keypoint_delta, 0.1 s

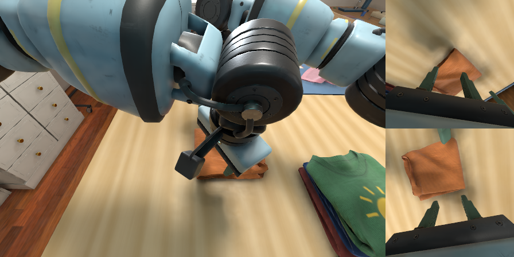R 54 276 329, 2 98 -22, -100 1 -4, 54. L 56 279 170, 0 98 19, -52 -16 84, 54. Base. Camera 1171, 0 75 67, 100 0 0

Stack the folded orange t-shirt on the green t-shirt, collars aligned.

R496503497501500501501500501 L497503499490500496507500508 B500500500
